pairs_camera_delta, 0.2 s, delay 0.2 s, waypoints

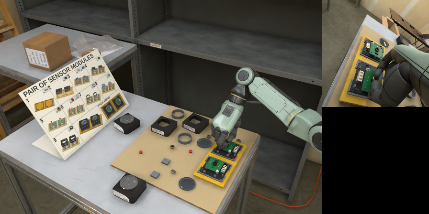R 248 142 1151, 4 82 58, -72 42 -55, 1, tips 22 41 128, 25 69 130, 8 53 81, -13 49 72. Base. Camera 829, -3 -82 -58

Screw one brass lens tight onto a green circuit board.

position x=+2 y=+2 z=+1 rotation rx=+1.2 ry=+29.6 rz=+21.2 grip=-1 thumb thumb_x=+4 thumb_y=+23 thumb_z=-14 index index_x=+5 index_y=-23 index_z=-15 middle middle_x=+0 middle_y=+1 middle_z=-5 ring ring_x=+0 ring_y=+2 ring_z=-4 | base forward=+1 left=+0 turn_left=+0.0
